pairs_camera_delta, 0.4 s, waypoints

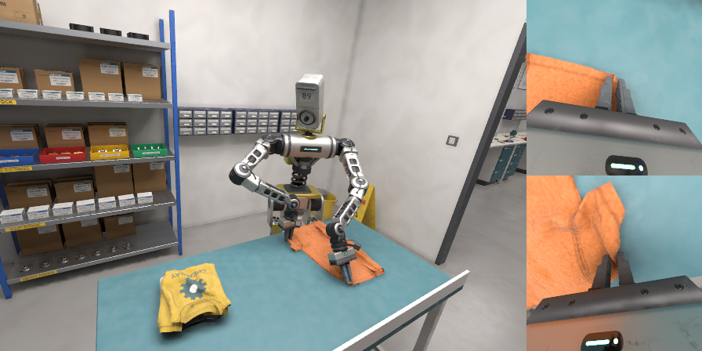R 127 322 1311, -8 94 34, -87 11 -48, 13. L 351 431 1059, 21 96 -19, -87 10 -48, 9. Base. Camera 1555, 8 -94 -34

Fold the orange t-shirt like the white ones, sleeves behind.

R: position x=+3 y=+1 z=+2 rotation rx=+0.1 ry=+0.0 rz=+0.1 grip=-4 | L: position x=+4 y=+1 z=+3 rotation rx=+0.0 ry=+0.0 rz=+0.2 grip=-2 | base forward=+0 left=+0 turn_left=+0.0
